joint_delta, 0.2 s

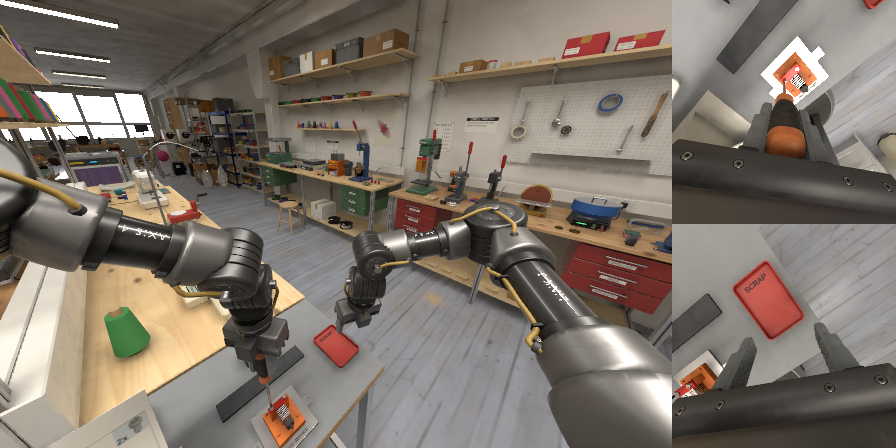R joints 101 36 -110 110 -70 -13 -17, 560 -249 147, 31 0 -95, 0 -100 0, 70. L joints 125 -7 -127 99 -44 28 -17, 478 -5 213, 0 1 -100, -55 -84 -1, 29. Torso joints 841. Base. Camera 136 -34 672, 85 -33 -40, -36 -93 0

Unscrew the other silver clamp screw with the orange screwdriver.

R500500500499500500500500 L501500496499506503210471 B500500500
